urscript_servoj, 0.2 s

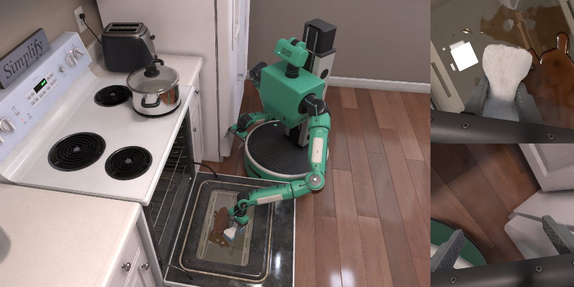R joints -22 -1 -23 138 -30 -103 -13, 323 -191 342, 30 -26 -92, 33 -87 35, 110. L joints 54 42 -73 75 51 -62 -132, 711 339 288, 34 6 -94, 18 -98 0, 37. Torso joints 198. Camera 1341 1151 1898, -40 -61 -68, -82 56 -3
servoj([-0.3863, -0.0096, -0.4030, 2.4098, -0.5252, -1.8003, -0.2284]) # right
rq_move(0) # right
servoj([0.9484, 0.7257, -1.2716, 1.3065, 0.8922, -1.0756, -2.3022]) # left
rq_move(169) # left
set_torso([0.198])

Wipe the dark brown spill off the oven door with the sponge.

servoj([-0.3857, -0.0099, -0.4032, 2.4099, -0.5254, -1.8012, -0.2289]) # right
servoj([0.9499, 0.6979, -1.2751, 1.3040, 0.8806, -1.0875, -2.2789]) # left
rq_move(174) # left
